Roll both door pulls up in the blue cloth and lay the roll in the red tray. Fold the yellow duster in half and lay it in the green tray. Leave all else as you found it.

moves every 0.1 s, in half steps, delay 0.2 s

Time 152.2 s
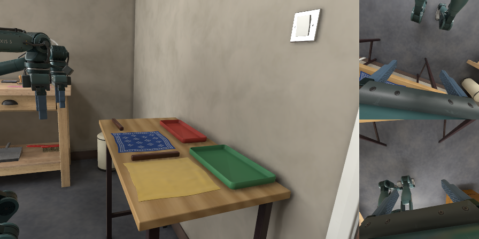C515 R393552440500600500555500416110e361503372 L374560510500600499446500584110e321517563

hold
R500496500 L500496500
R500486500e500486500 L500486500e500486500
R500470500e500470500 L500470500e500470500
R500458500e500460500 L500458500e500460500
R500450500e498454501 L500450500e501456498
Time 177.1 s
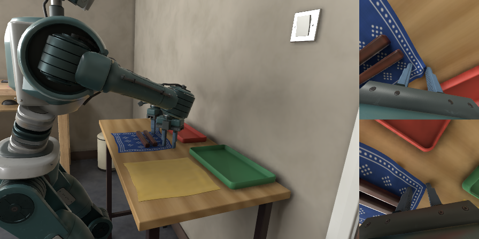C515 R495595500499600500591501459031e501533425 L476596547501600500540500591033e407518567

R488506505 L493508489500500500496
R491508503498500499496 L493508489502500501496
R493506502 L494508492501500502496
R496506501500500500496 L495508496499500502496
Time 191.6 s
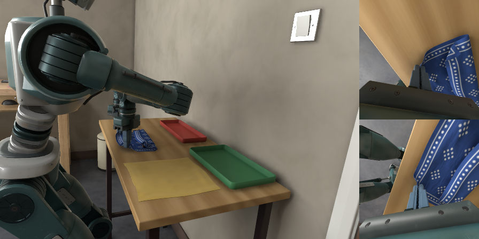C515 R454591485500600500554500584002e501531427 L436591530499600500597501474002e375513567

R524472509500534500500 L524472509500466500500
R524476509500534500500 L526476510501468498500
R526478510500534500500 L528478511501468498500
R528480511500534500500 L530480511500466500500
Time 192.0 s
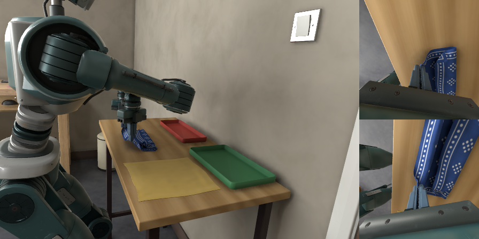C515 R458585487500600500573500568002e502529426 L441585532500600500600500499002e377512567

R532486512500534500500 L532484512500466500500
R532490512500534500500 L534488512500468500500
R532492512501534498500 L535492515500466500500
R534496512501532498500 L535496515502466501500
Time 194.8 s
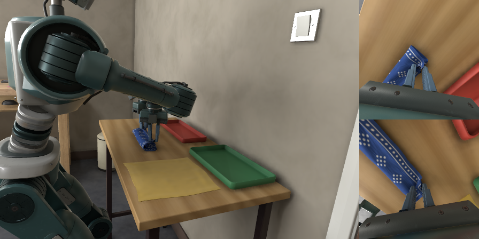C515 R480588495500600499600500493026e503531424 L463589541499600501569500572026e396516568

R526482504500482500500 L524484503500516500500
R516472495500476500500 L514476490500524500518
R508470473500470500500 L502476467500530500500
R506472454500468500503 L490484445500534500513
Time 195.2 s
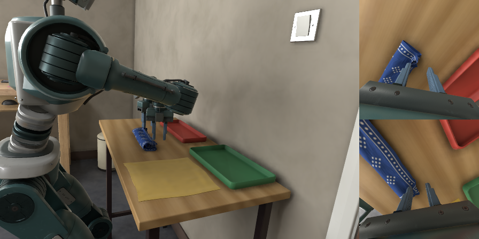C515 R485584496500600500600500506033e504528423 L468585541500600500578500563051e399516568

R506478439498468499500 L485492433500532500500
R503480434498470499500 L485498426500530500500
R497482441499478502500 L490504430500522500500
R493486454499486502500 L496510436500514500500e537504495
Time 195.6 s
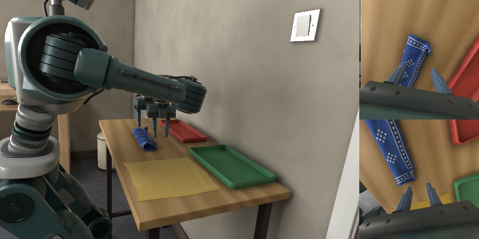C515 R486579483501600500595499530036e510526413 L466583527500600501591500542064e403516568

R490492470 L501512450e536508492
R491494483 L504510468499502502503e525510495
R494496492 L501508484e513502498
R497500497500500500500 Le504500499
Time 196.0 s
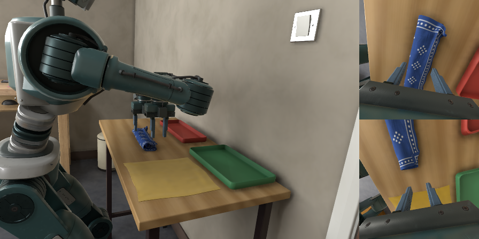C515 R484576476500600500593500536036e512525407 L465585516500600501593500536065e410518566

hold
hold
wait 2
L500508500
L500520500500500500497
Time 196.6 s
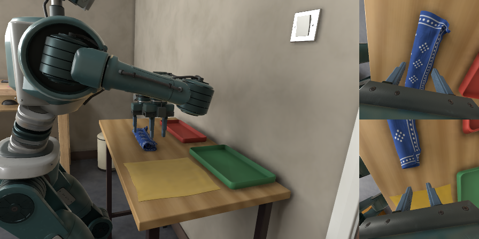C515 R484576476500600500593500536036e512525406 L465586515499600500593501536067e411518566

L500532500
L498540499
L498534499501500498497
L498524499
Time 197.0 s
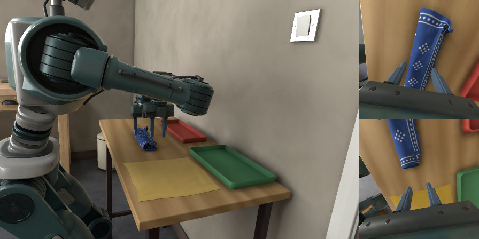C515 R484576476500600500593500536036e512525406 L465591515499600500593501536064e411521565

L500512500500500500497
L500506500
hold
L500502500500500500497
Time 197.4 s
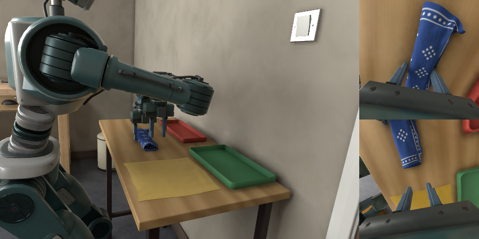C515 R484576476500600500593500536036e512525406 L465595515500600501593500536058e412523565

hold
L500500500500500500497
hold
L498502499499500502497
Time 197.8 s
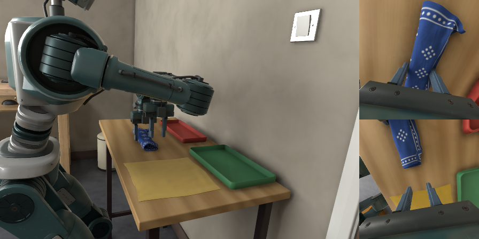C515 R484576476500600500593500536036e512525406 L465595515500600501593500536052e412523565

hold
L500500500500500500497
hold
L500502500500500500497
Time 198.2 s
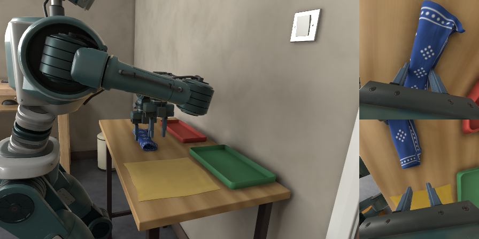C515 R484576476500600500593500536036e512525406 L465595515500600501593500536047e412523565

hold
L500500500
L500488500
L500474500
L500456500
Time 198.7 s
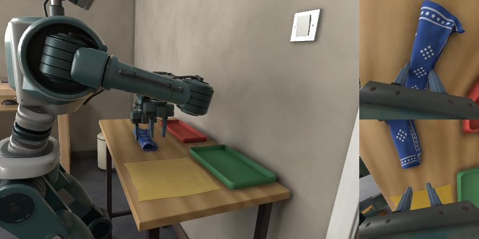C515 R484576476500600500593500536036e512525406 L465595515500600501593500536045e411522565

L500446500
L500452500
L500466500
L500482500
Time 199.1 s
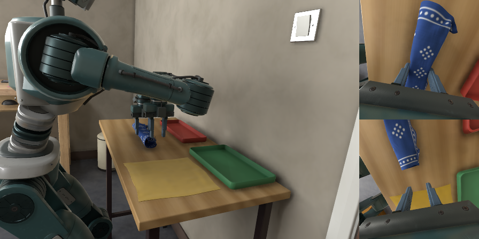C515 R484576476500600500593500536036e512525406 L465585515500600501593500536045e411518566

hold
hold
hold
R504500487 L512498510
